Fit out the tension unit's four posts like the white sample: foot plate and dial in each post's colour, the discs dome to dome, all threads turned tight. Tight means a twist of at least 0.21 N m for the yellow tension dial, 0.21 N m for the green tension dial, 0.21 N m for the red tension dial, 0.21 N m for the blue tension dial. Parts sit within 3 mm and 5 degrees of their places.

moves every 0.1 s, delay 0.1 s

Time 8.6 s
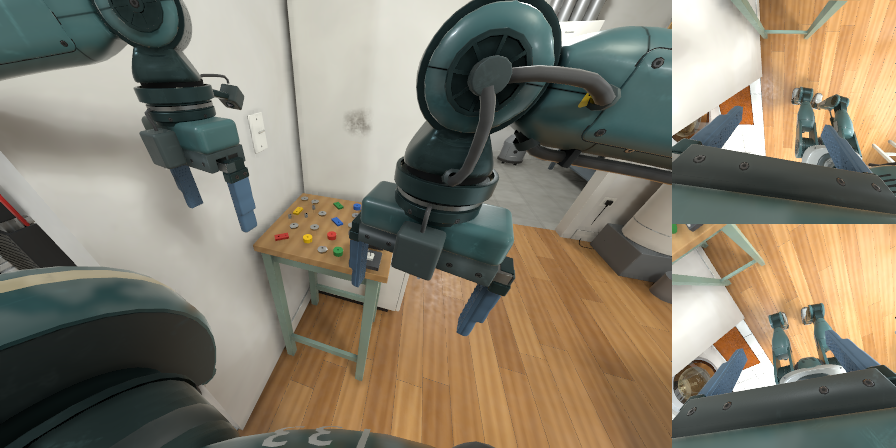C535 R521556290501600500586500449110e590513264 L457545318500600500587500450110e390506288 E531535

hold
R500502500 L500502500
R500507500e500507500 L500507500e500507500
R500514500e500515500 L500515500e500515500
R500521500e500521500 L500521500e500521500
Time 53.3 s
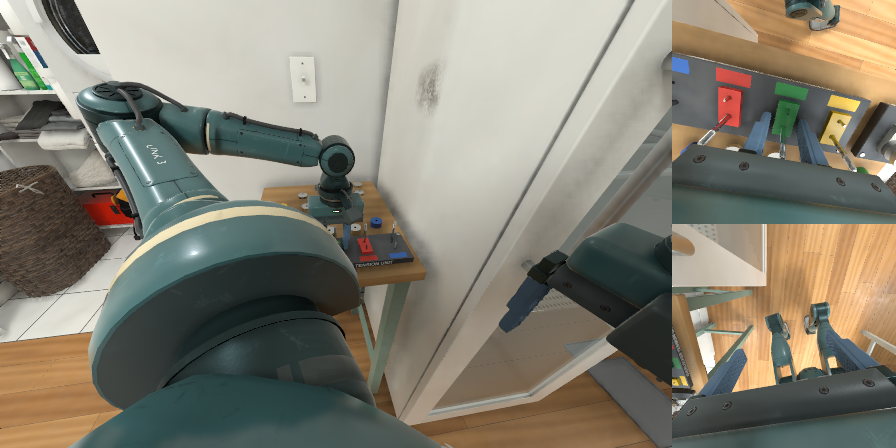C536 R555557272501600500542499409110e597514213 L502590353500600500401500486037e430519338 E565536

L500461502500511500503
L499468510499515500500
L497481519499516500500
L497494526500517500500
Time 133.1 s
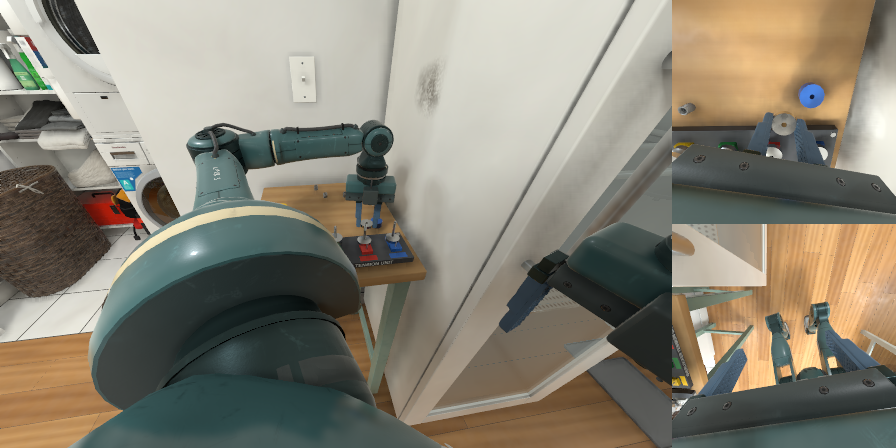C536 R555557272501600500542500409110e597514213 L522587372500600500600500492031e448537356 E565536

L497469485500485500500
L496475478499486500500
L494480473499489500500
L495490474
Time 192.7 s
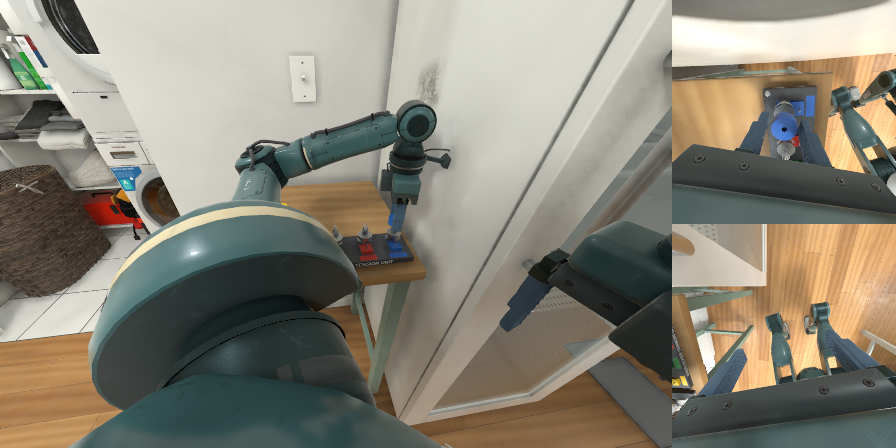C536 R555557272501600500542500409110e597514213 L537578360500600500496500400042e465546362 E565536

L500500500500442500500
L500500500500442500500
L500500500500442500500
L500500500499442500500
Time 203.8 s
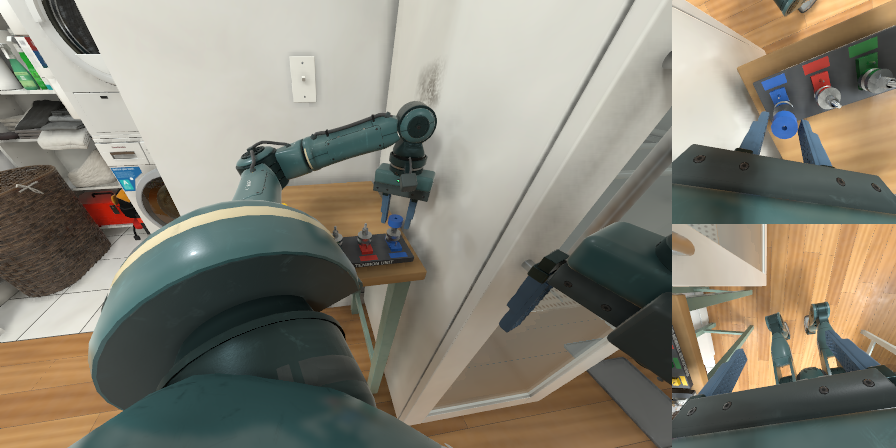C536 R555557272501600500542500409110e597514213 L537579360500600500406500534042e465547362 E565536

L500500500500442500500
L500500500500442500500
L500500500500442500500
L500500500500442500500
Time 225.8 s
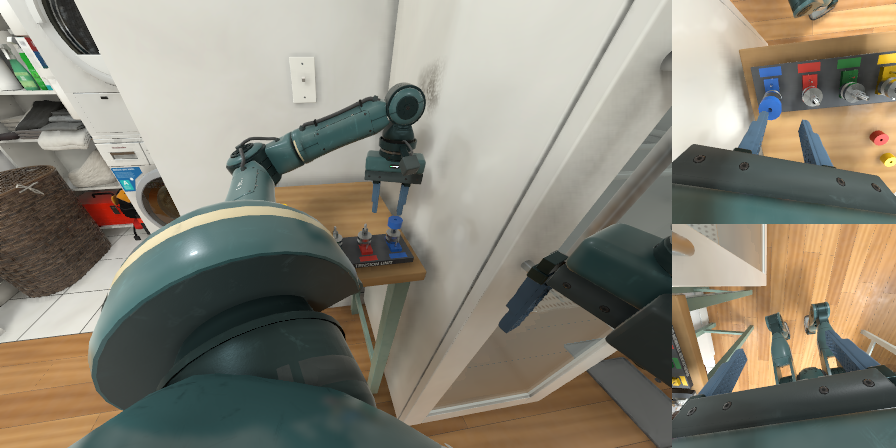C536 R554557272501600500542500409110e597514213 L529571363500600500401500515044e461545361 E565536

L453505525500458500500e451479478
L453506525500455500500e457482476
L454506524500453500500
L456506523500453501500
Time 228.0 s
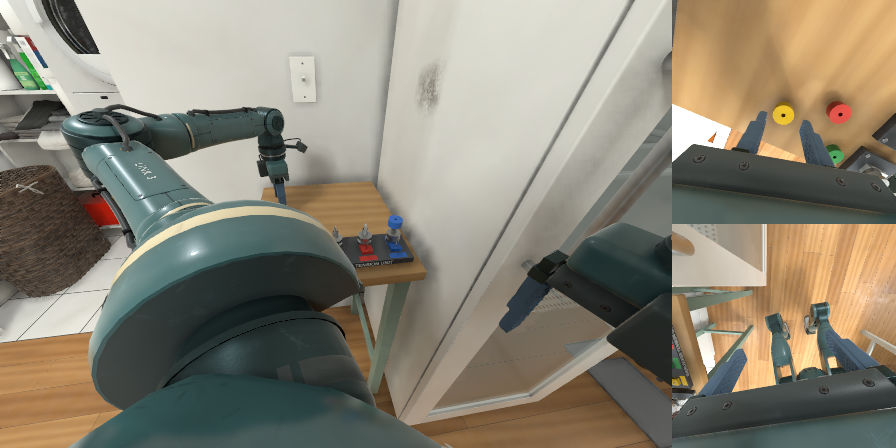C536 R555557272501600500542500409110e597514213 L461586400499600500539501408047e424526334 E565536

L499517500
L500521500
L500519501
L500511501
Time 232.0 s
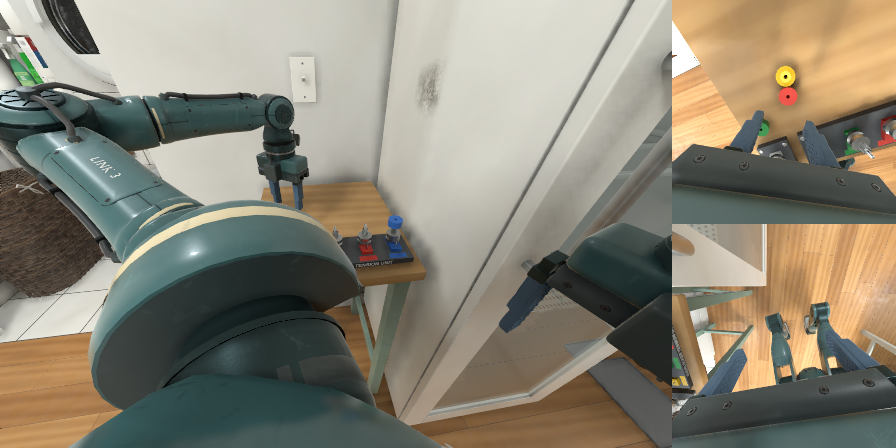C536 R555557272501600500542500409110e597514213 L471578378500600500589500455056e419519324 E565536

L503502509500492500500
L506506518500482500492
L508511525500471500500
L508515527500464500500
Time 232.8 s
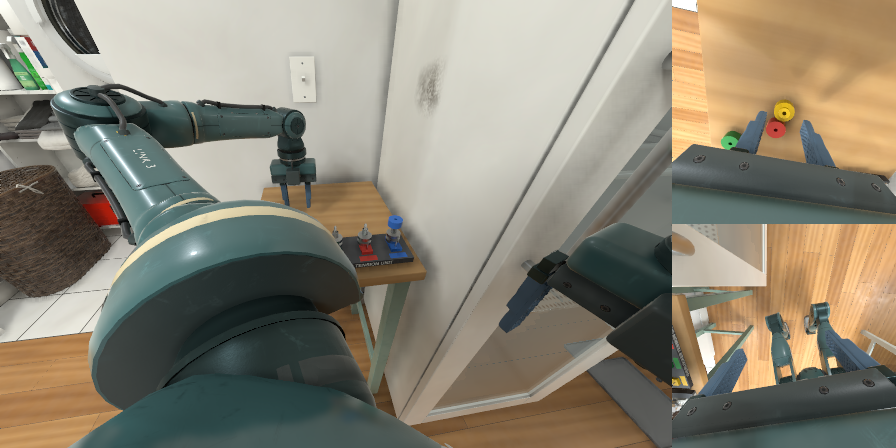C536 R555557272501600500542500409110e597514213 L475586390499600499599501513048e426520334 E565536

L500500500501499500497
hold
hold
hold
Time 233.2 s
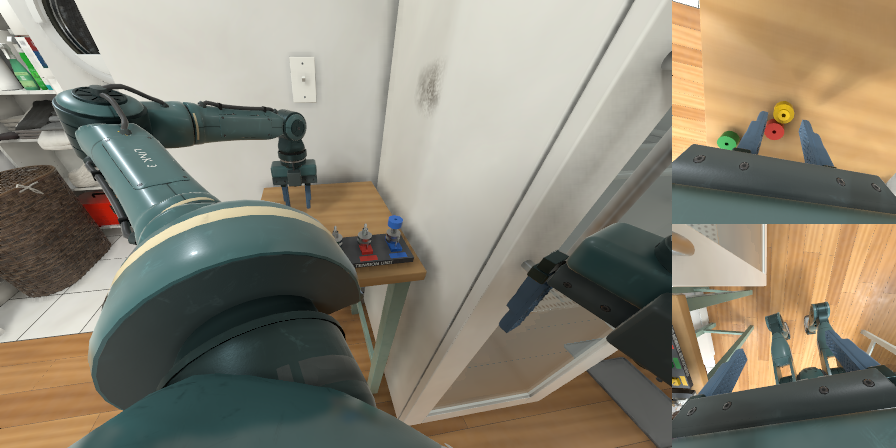C536 R555557272501600500542500409110e597514213 L475587390499600500599501515045e426520334 E565536

hold
L499500493
L498501486
L497502481
L498504482
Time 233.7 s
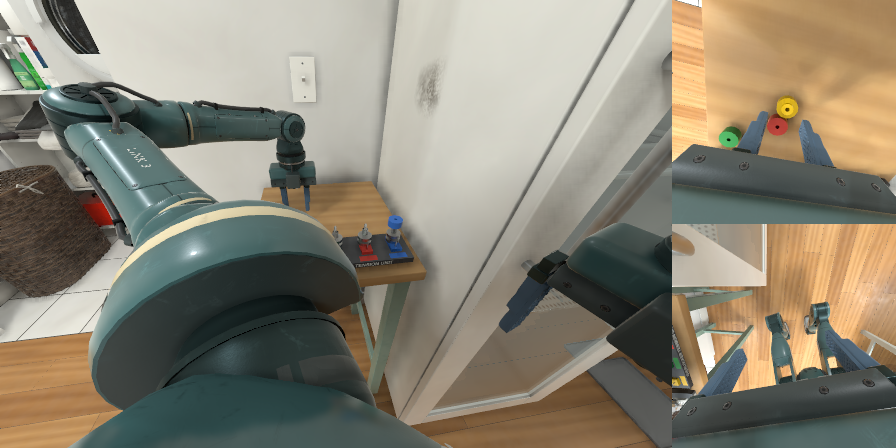C536 R555557272501600500542500409110e597514213 L475587386499600500599501514045e425519333 E565536

L499510488
L499517494
L500518498
L500515500
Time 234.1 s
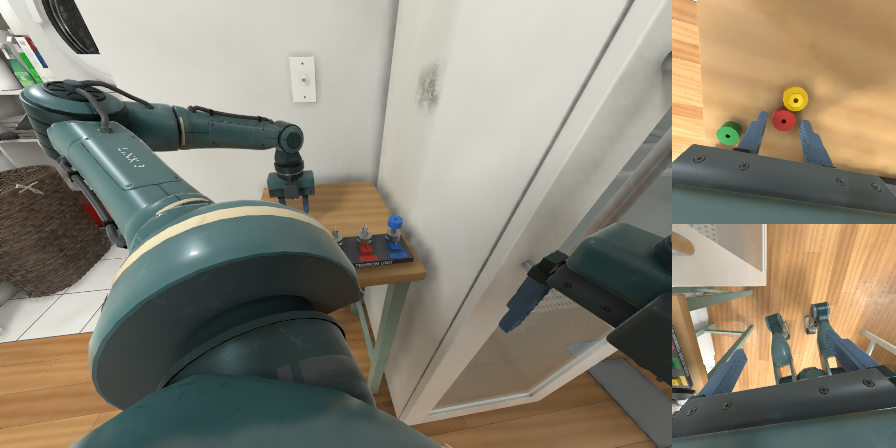C536 R555557272501600500542500409110e597514213 L474592382499600500599501514045e423518330 E565536

L500509500
hold
hold
L500500500500500500492
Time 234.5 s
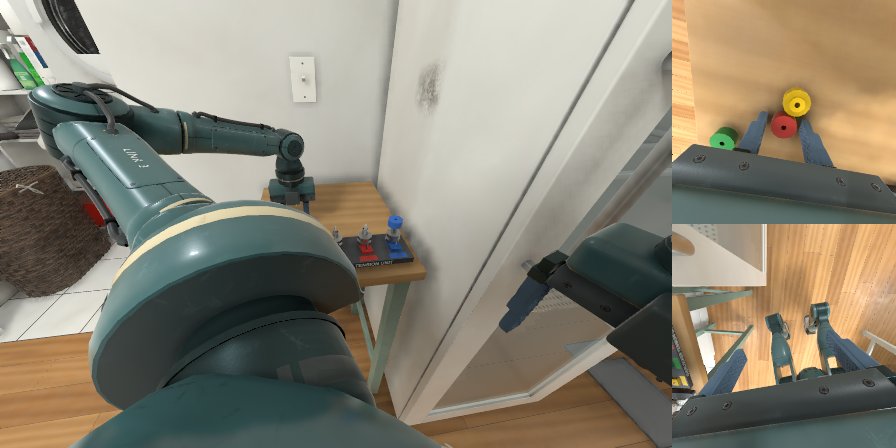C536 R555557272501600500542500409110e597514213 L474595382500600500599500514045e423519331 E565536

hold
L500500500500500500492
L500500500500500500492
L500500500500500500492
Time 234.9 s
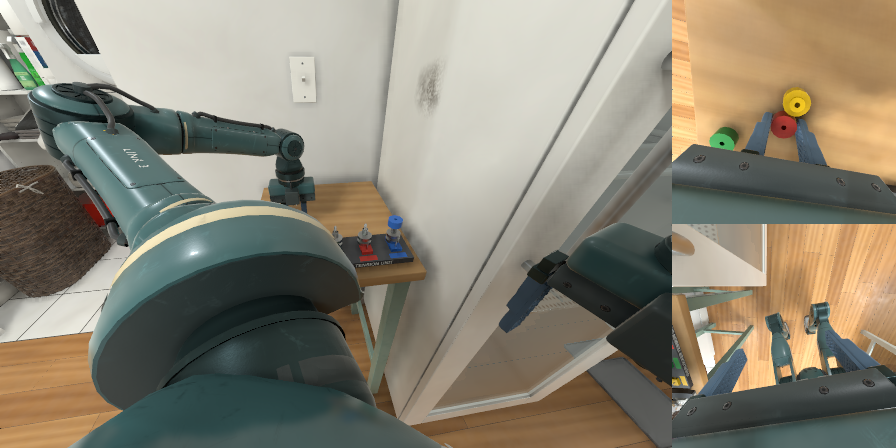C536 R555557272501600500542500409110e597514213 L474595382500600500599500514033e423519331 E565536

hold
hold
L500500500500500500492
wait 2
L501491499
L504482497e498501498
L513475492
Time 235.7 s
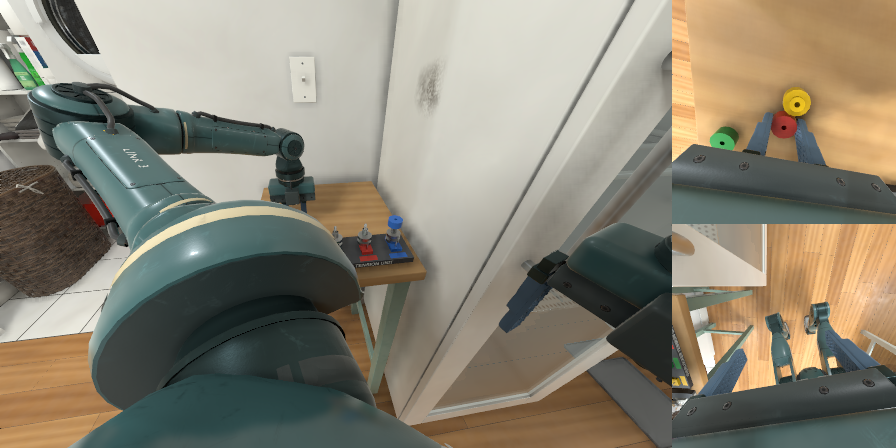C536 R555557272501600500542499409110e597514213 L474594382500600500599500514032e423518330 E565536

L523474487
L532475483
L537478480
L541481477
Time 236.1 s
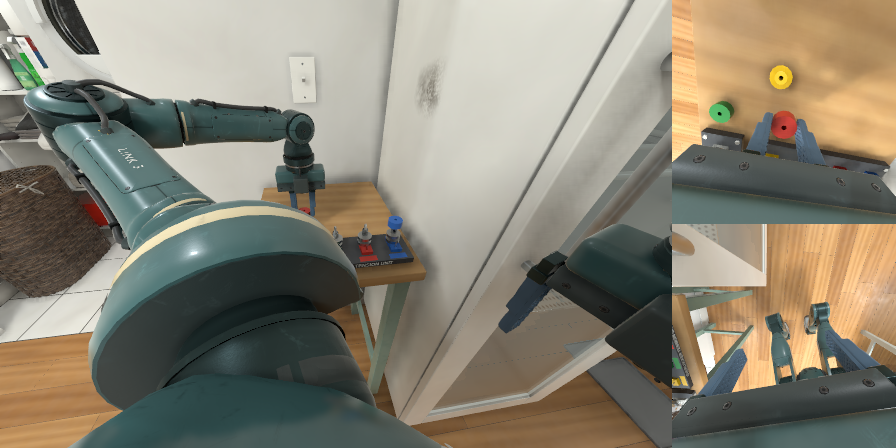C536 R555557272501600500542499409110e597514213 L483583377499600501599501515032e424518331 E565536

L541483477
L541484477
L541485477
L542488477e528521531
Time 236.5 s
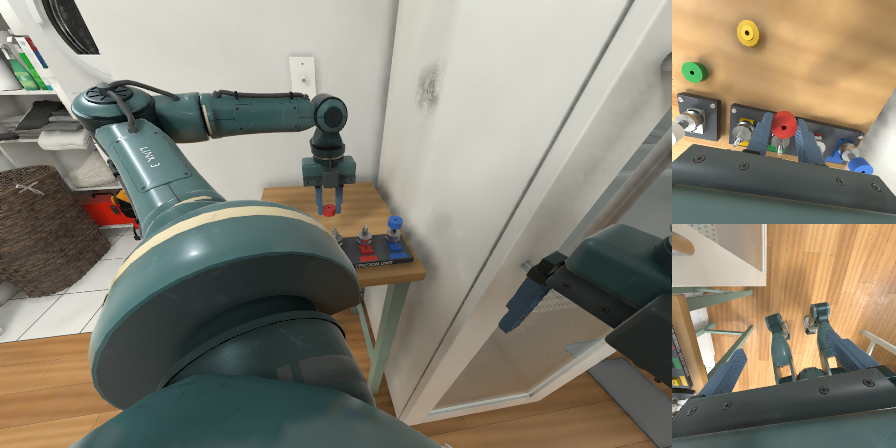C536 R555557272501600500542499409110e597514213 L500576368499600501599501515032e430520339 E565536

L540493478e531528532
L532499483
L522503488
L512503494
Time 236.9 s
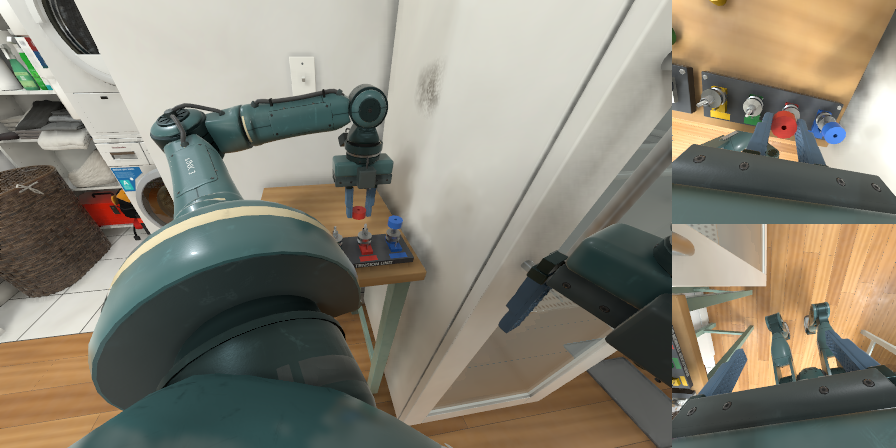C536 R555557272501600500542499409110e597514213 L516572359499600501599501515032e442530351 E565536

L504501498
hold
hold
hold
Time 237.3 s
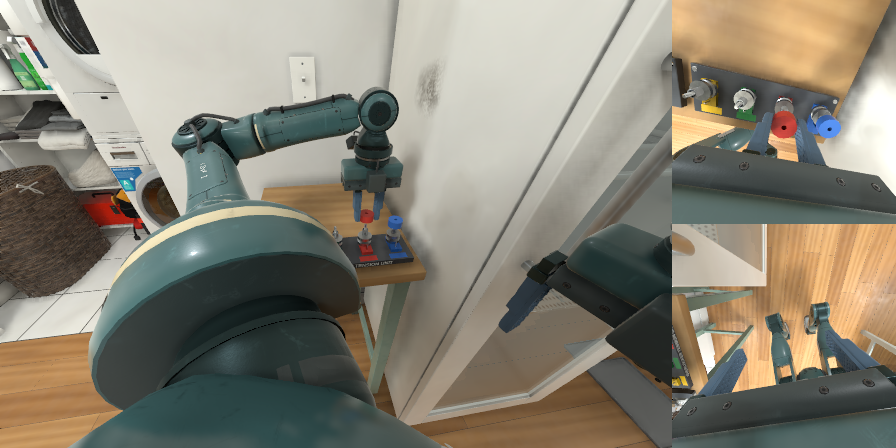C536 R554557272501600500542500409110e597514213 L519573357500600500599500515032e445533354 E565536

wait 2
L500502500
L500505499
L500505499
L500504500
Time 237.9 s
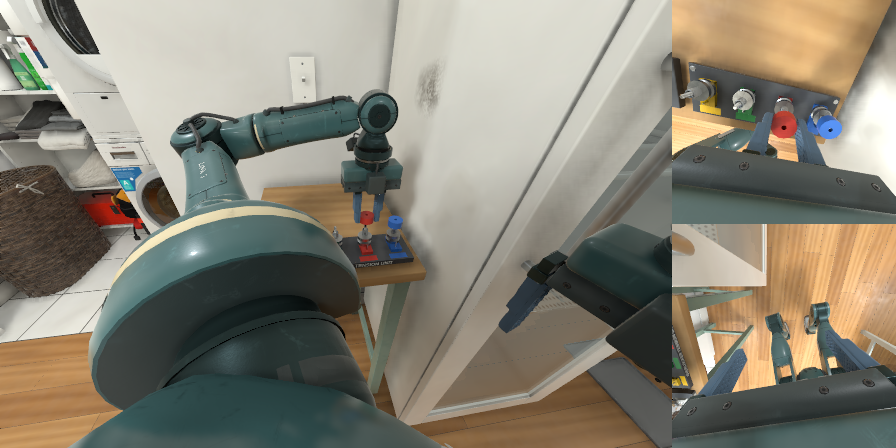C536 R555557272501600500542500409110e597514213 L519574357500600500599500514032e445532354 E565536

L500504501
L500504500
L500504500
L500504500
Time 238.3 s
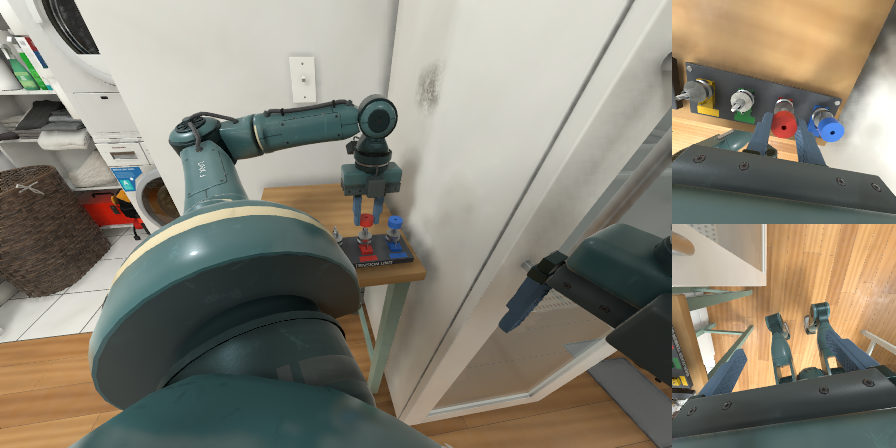C536 R555557272501600500542500409110e597514213 L519576357500600500599500514032e445532353 E565536

L500503500
hold
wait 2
L500503500
L500505500
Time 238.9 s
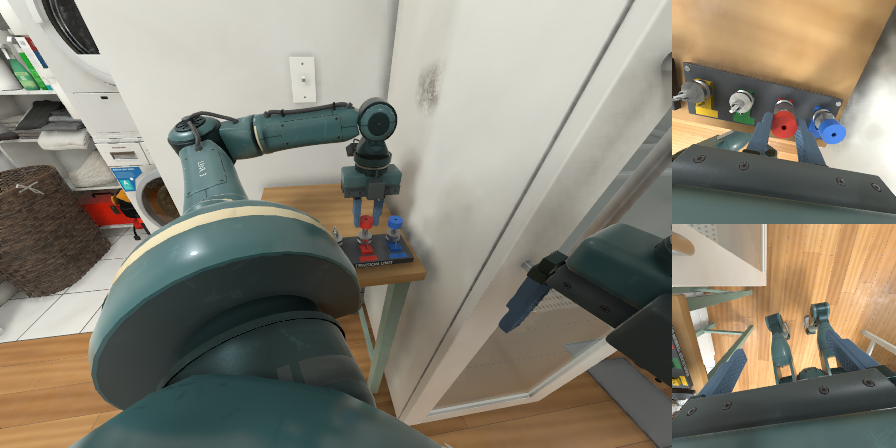C536 R555557272501600500542500409110e597514213 L519577357500600500599500514032e445532353 E565536

L500504500
hold
hold
L500502500499522500500
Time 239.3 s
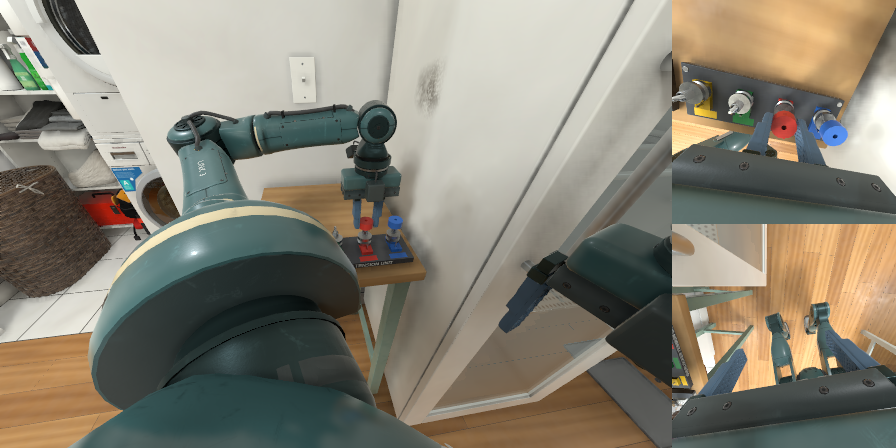C536 R555557272501600500542500409110e597514213 L519578357500600500599500514032e444531353 E565536

L500502501499543500500
L500502501500553500500
L500502501500554500500
L500502501500554500500
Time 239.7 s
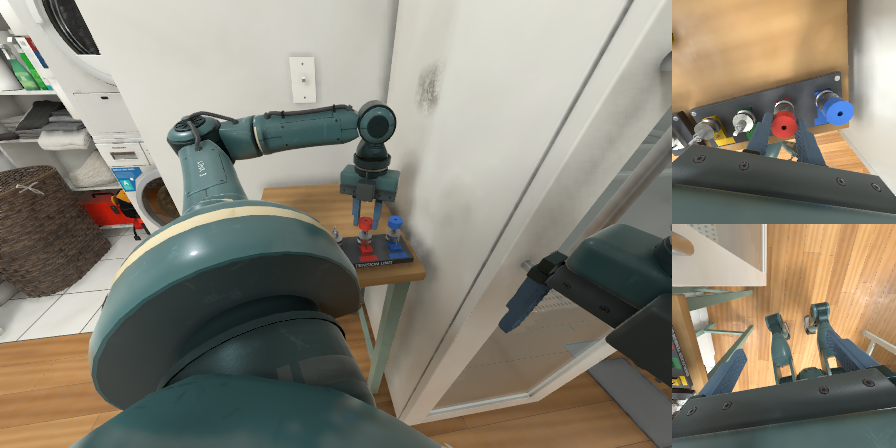C536 R555557272501600500542500409110e597514213 L519578357500600500591500458032e444532353 E565536

L500502501500554500500
L501502500500554500500
L501502500500554500500
L500502500500554500500
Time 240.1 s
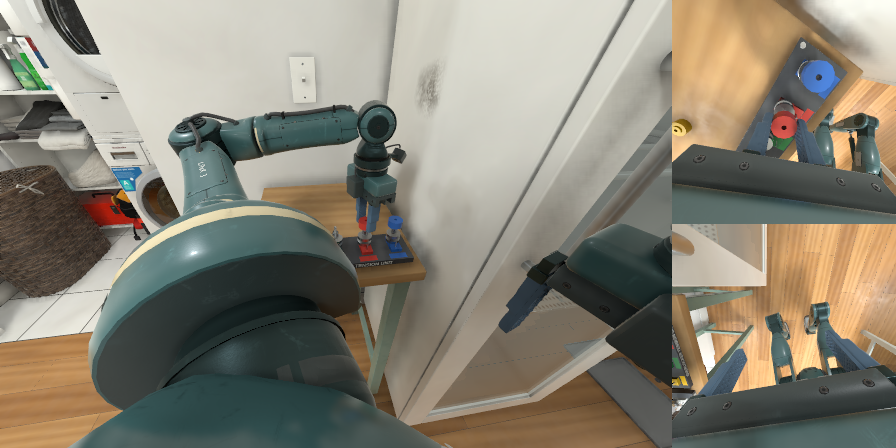C536 R555557272501600500542500409110e597514213 L519578357500600500536500407032e445532353 E565536

L500502500500554500500
L500502500500554500500
L500502500500554500500
L500503500500554500500
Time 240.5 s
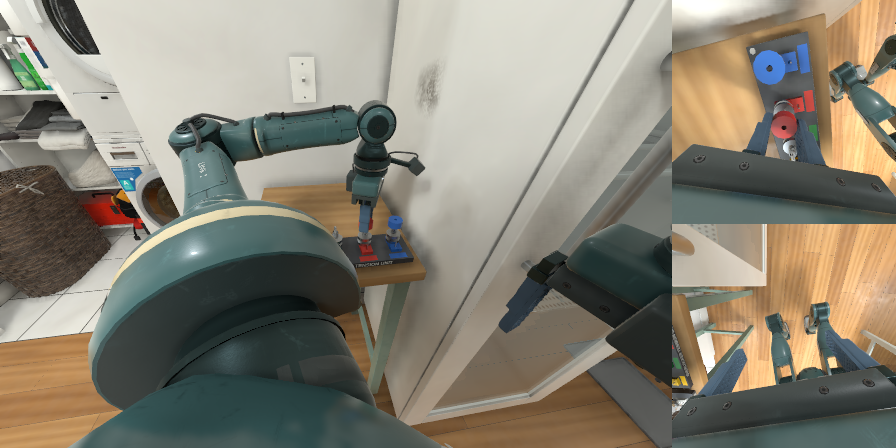C536 R555557272501600500542500409110e597514213 L519578357500600500461500408032e444532353 E565536

L500503500500554500500
L500503500500554500500
L500503500500554500500
L500503500500554500500
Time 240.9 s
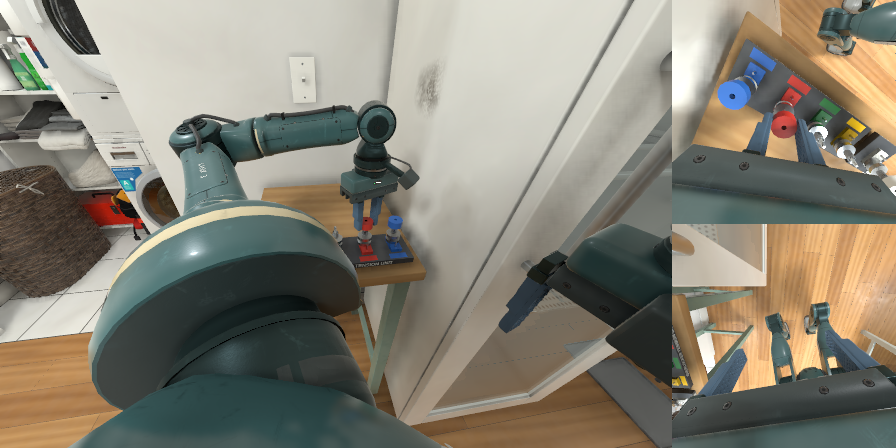C536 R555557272501600500542500409110e597514213 L519578357500600500408500460032e444533354 E565536

L500503500500554500500
L500503500500554500500
L500503500500555500500e501505501
L500503500500554500500
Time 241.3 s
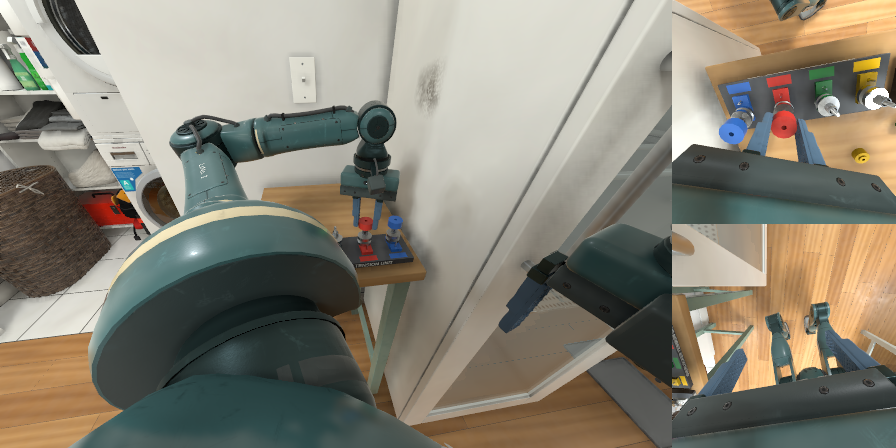C536 R555557272501600500542500409110e597514213 L519578357500600500406500535032e445533354 E565536

L500503500500554500500
L500503500500554500500
L500503500500551500500
L500503500500533500500
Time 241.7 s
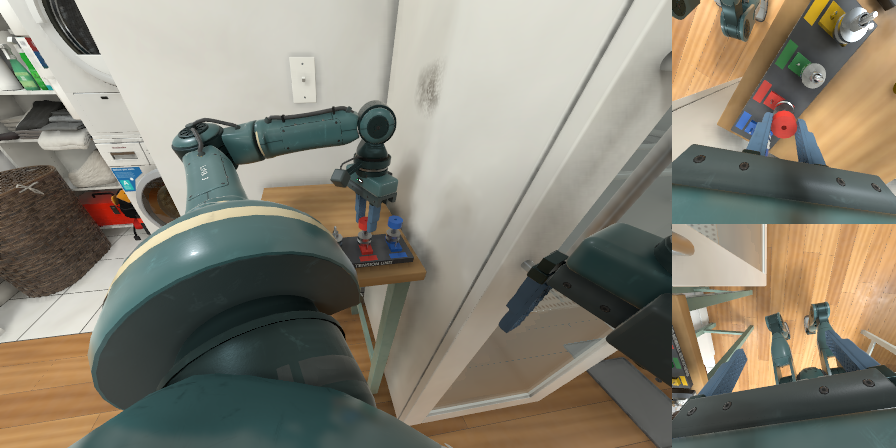C536 R555557272501600500542500409110e597514213 L519578357500600500457500590032e445534354 E565536

hold
L500503500500503500500
hold
hold
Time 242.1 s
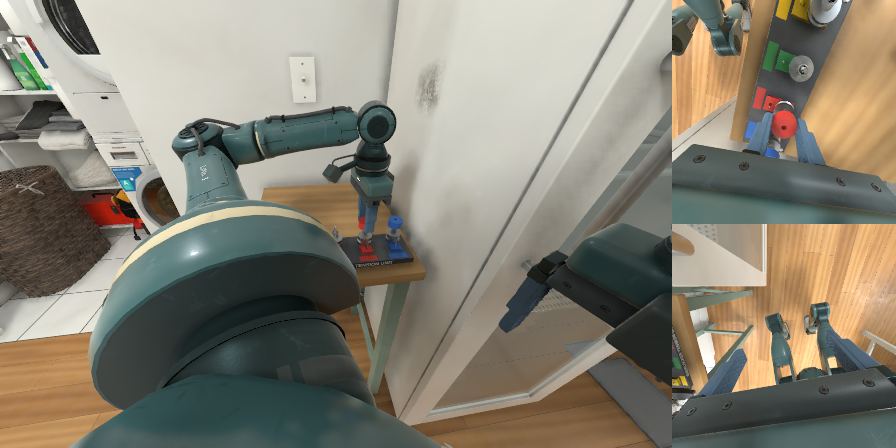C536 R555557272501600500542500409110e597514213 L519578357500600500476500597032e445534354 E565536

L500503500500500500510
hold
hold
hold
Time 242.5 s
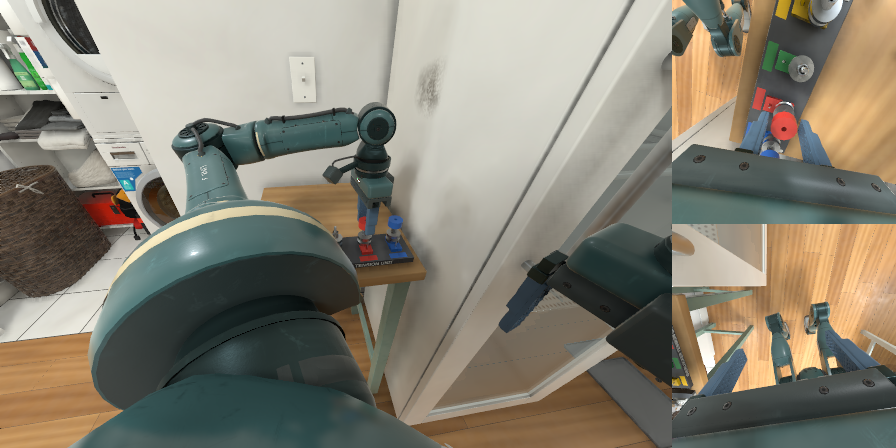C536 R555557272501600500542499409110e597514213 L519579357500600500476500597042e445534354 E565536

L500499500500496500500
L500499500500477500500
L500500500500456500500
L500500500500445500500
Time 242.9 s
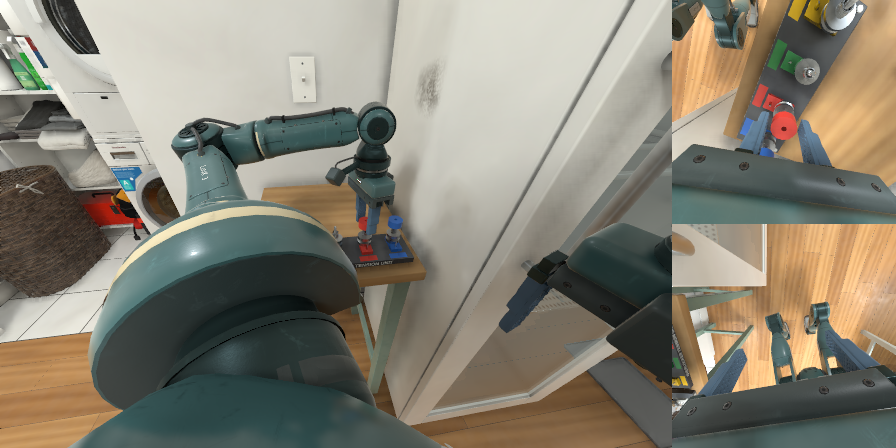C536 R555557272501600500542500409110e597514213 L519578357500600500455500590042e445534354 E565536

L500500500500443500500
L500500501500443500500
L500500500500443500500
L500500500500443500500
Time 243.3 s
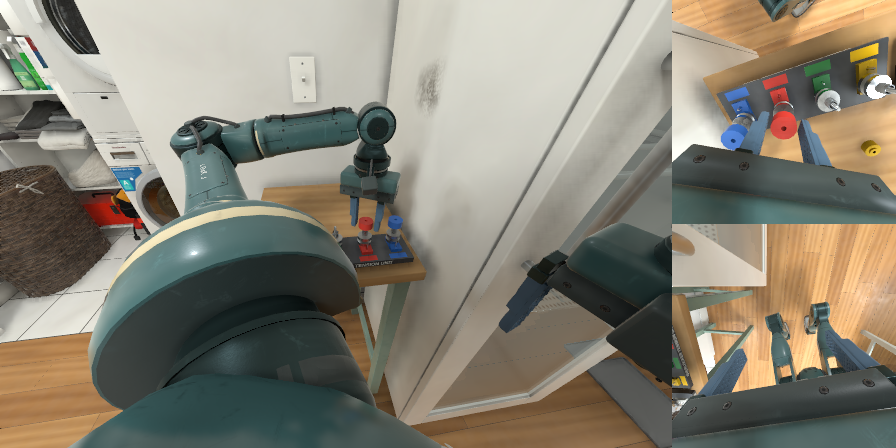C536 R555557272501600500542500409110e597514213 L519579357500600500404500529042e445533354 E565536

L500500500500442500500
L500500500500442500500
L500500500500443500500e502503501
L500500500500443500500
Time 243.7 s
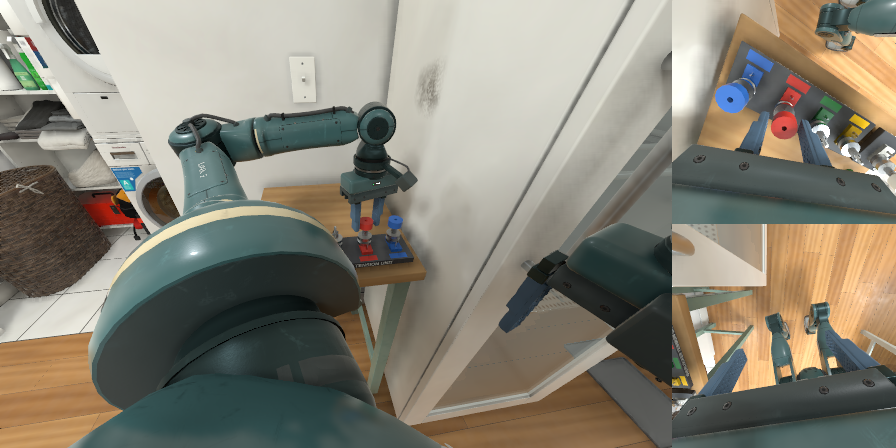C536 R555557272501600500542500409110e597514213 L519579357500600500414500448042e444533353 E565536

L500500500500443500500
L500501500500442500500
L500500500500442500500
L500500500500443500500
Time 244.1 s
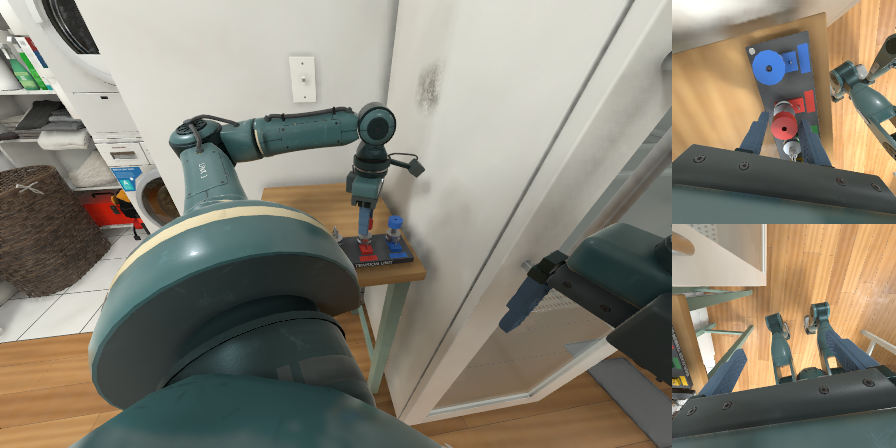C536 R555557272501600500542500409110e597514213 L519579357500600500480500402042e444533353 E565536

L500500500500443500500
L500500500500442500500
L500500500500442500500
L500500500500443500500
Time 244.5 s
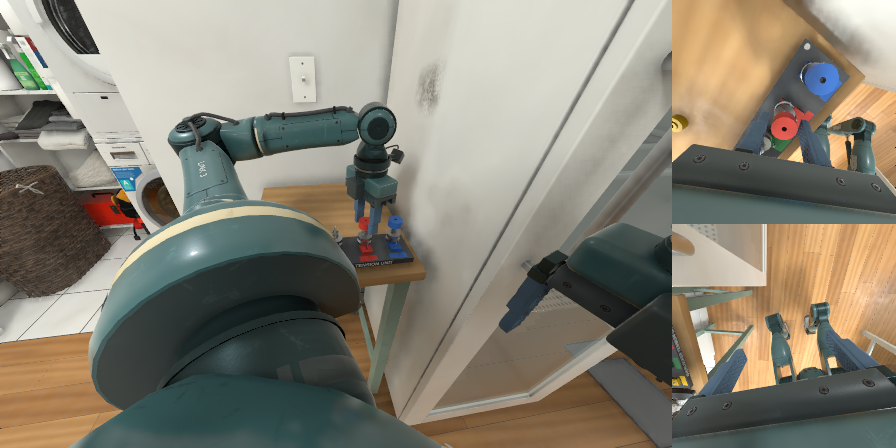C536 R555557272501600500542500409110e597514213 L519579357499600500558501419042e444532353 E565536

L500500500500443500500
L500500500500442500500
L501500500500442499500e500501500
L500500500500442499500
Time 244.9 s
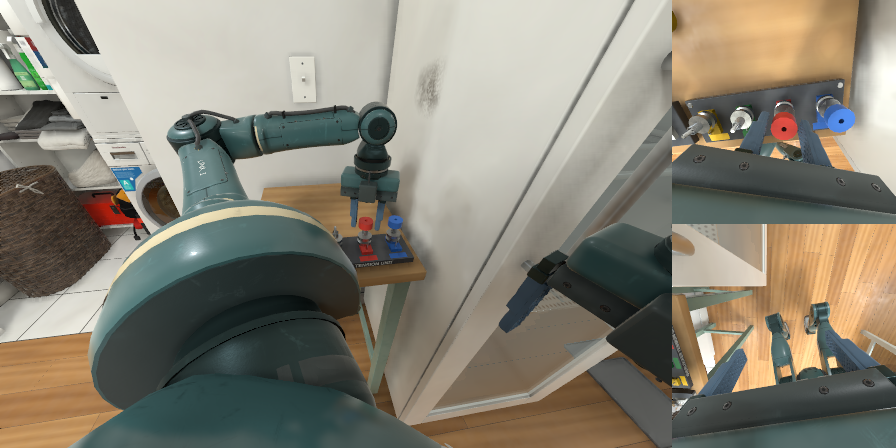C536 R555557272501600500542500409110e597514213 L519579357499600500599501488042e445531353 E565536

L500500500500443500500
L500500500500443500500
L501500500500443500500
L500500500500442500500
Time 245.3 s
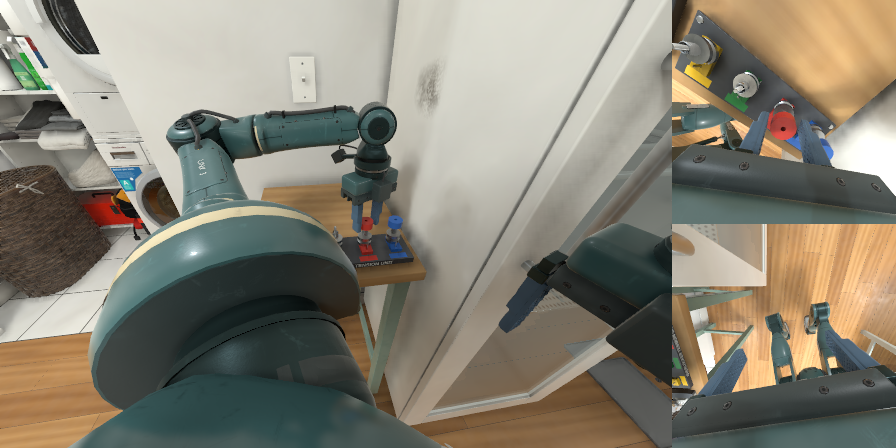C536 R555557272501600500542500409110e597514213 L519579357500600500576500565042e444531353 E565536

L500500500500446500500
L500500500500466500500
L500500500500486500500
L500500500
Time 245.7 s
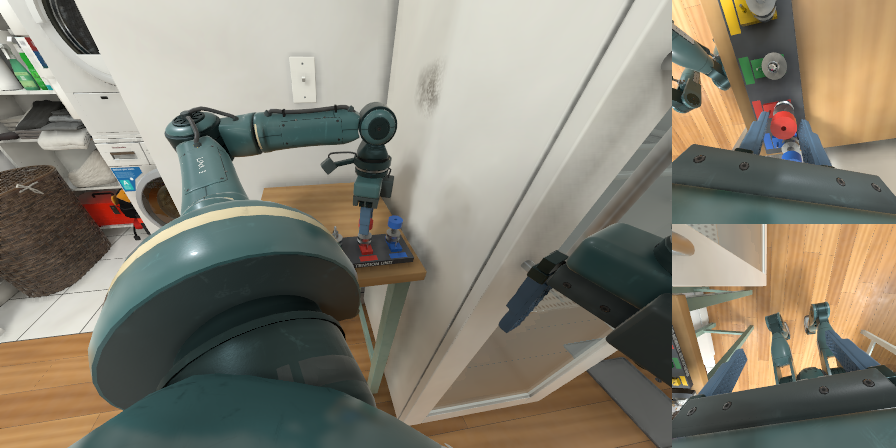C536 R555557272501600500542500409110e597514213 L519579357499600500525500597042e444530353 E565536

hold
L500500500500501500492
hold
L500500500500500500492
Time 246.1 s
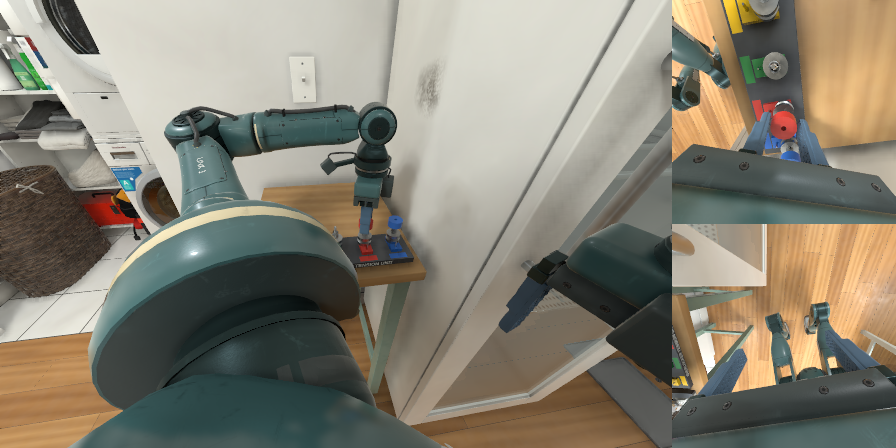C536 R555557272501600500542500409110e597514213 L519579357499600500524500597034e444530353 E565536

hold
L500500501500500500492
hold
L500500500500504500500
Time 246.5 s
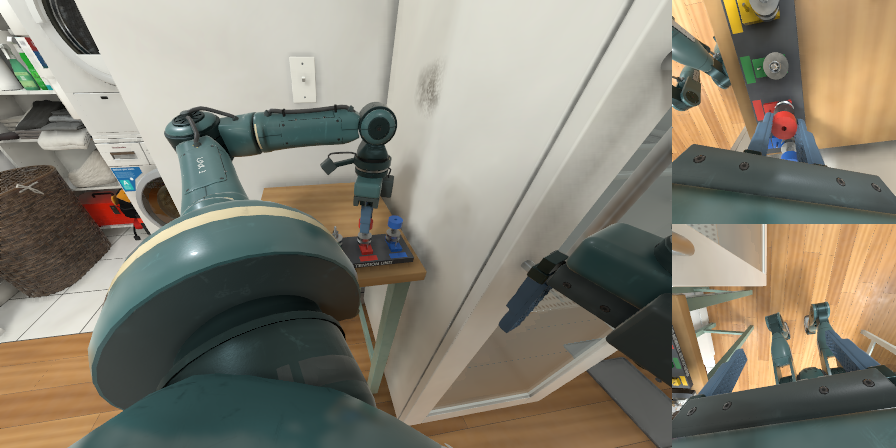C536 R555557272501600500542500409110e597514213 L519579357499600500524501597030e444530353 E565536

L500500500500523500500
L500500500500544500500
L500500501500555500500
L500500501500557500500
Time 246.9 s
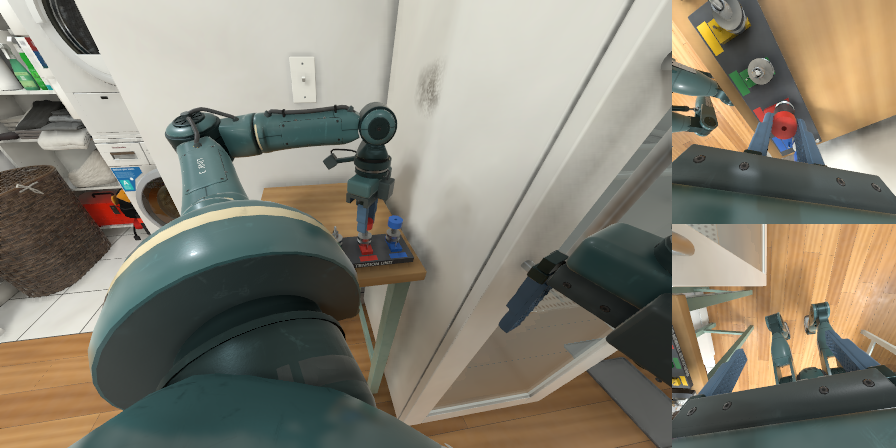C536 R555557272501600500542500409110e597514213 L519579357499600500562501579030e444530353 E565536

L500500501500557500500
L500500501500558500500
L500500501500558500500
L500500501500557500500
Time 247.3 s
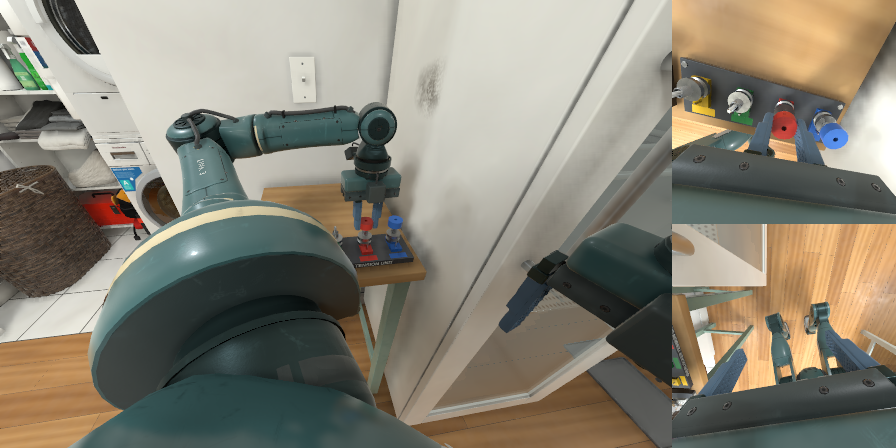C536 R555557272501600500542500409110e597514213 L519579357499600500600501508030e444531353 E565536

L500500501500557500500e500505501
L500500501500557500500
L500500501500558500500
L501500501500558500500
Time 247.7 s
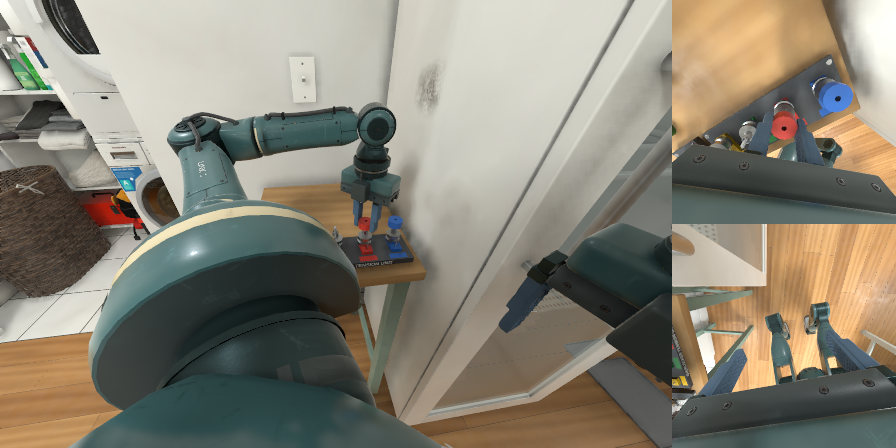C536 R555557272501600500542500409110e597514213 L519579357500600500574500433030e444532353 E565536

L501500501500558500500
L501500501500557500500
L501501501500557500500
L501501500500557500500
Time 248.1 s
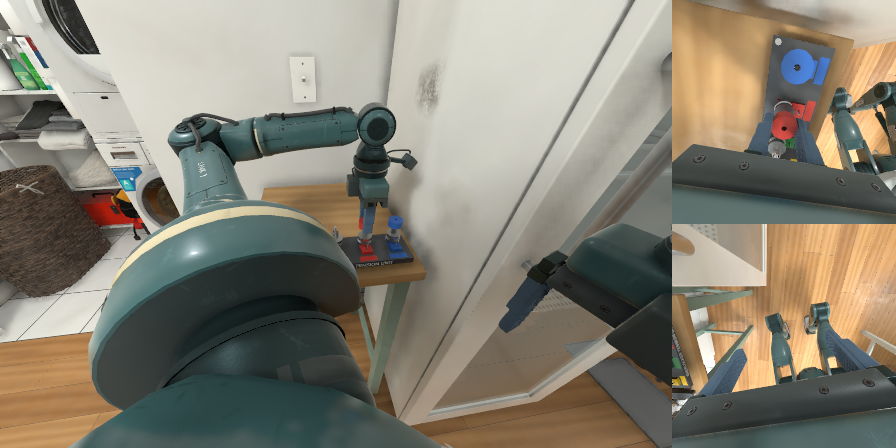C536 R555557272501600500542500409110e597514213 L519579357500600500500500400030e444532353 E565536

L501501500500558500500
L501501500500558500500
L500501500500558500500
L500501500500557500500
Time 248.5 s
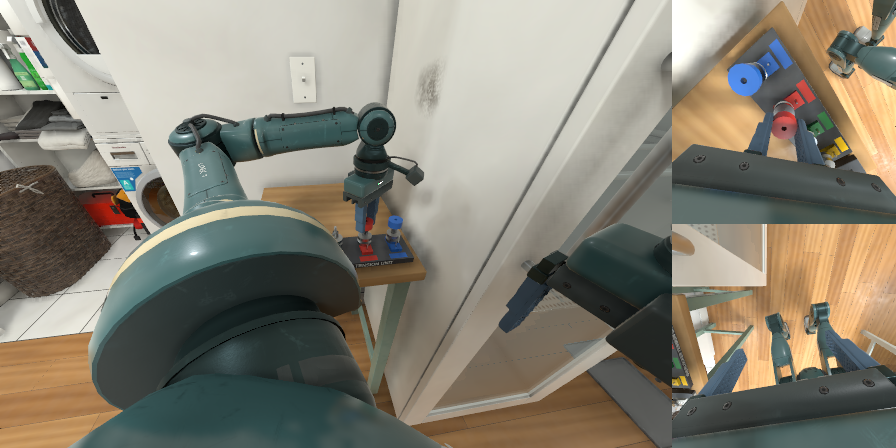C536 R555557272501600500542500409110e597514213 L519579357500600500426500432030e444533353 E565536

L500501500500557500500
L500501500500558500500
L500501500500558500500
L500501500500558500500
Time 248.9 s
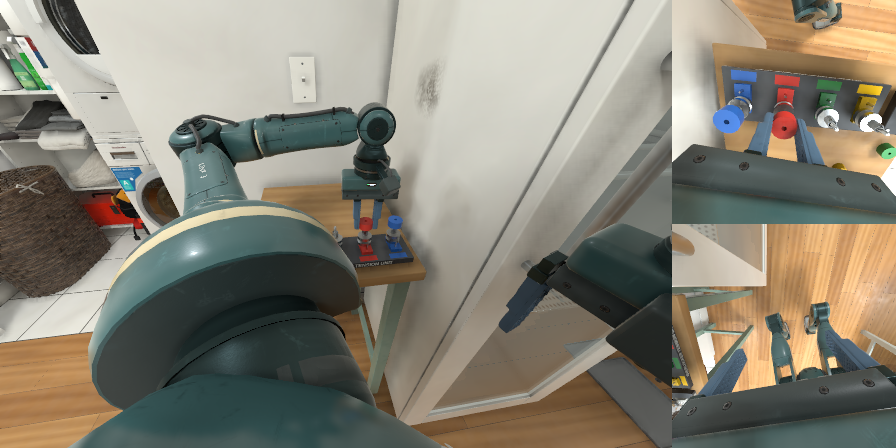C536 R555557272501600500542500409110e597514213 L519579357500600500400500509030e444533353 E565536

L500501500500558500500
L500501500500558500500
L500501500500557500500
L500501500500553500500e500505501
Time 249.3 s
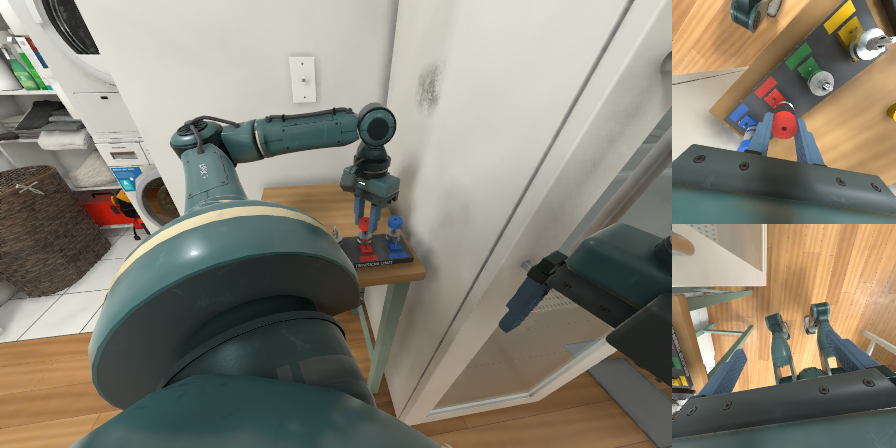C536 R555557272501600500542500409110e597514213 L519579357500600500439500579030e445533354 E565536

L500501500500535500500
hold
hold
hold
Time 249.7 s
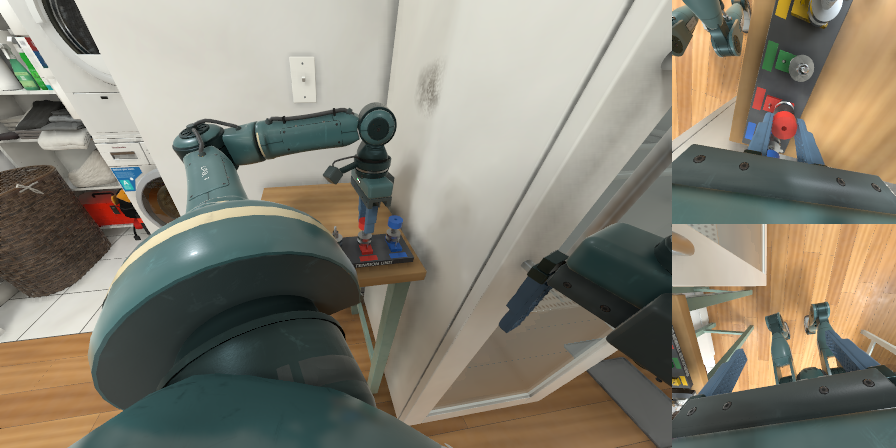C536 R555557272501600500542500409110e597514213 L519579357500600500476500597030e445535354 E565536

L500501500500500500512
hold
hold
hold
L500499500500487500500
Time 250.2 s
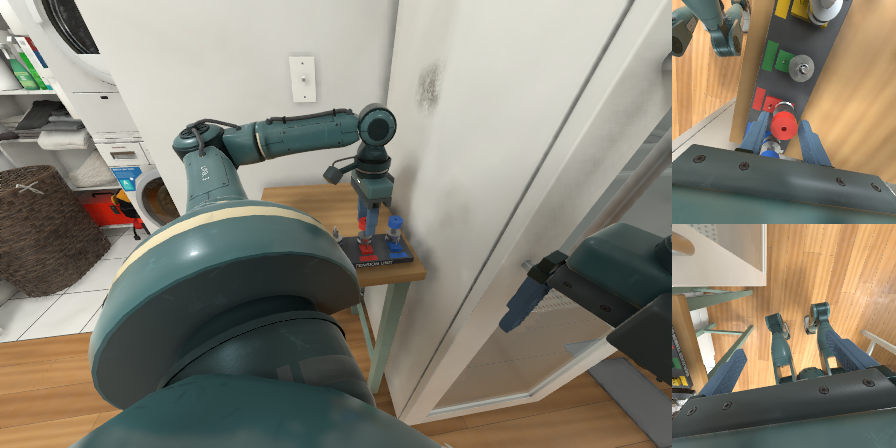C536 R555557272501600500542500409110e597514213 L519579357500600500476500597042e445535354 E565536

L500500500500465500500
L500500500500449500500
L500500500500444500500
L500500500500443500500
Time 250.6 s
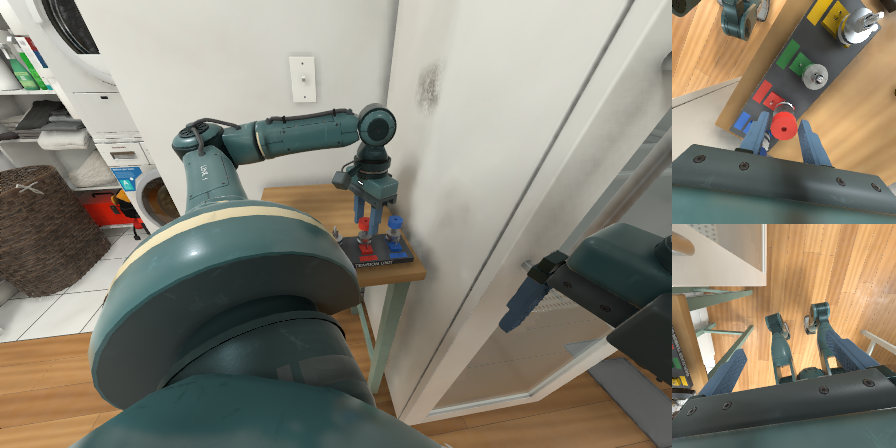C536 R555557272501600500542500409110e597514213 L519579357500600500438500579042e445534354 E565536

L500500500500442500500
L500500500500442500500
L500500500500443500500
L500500500500443500500
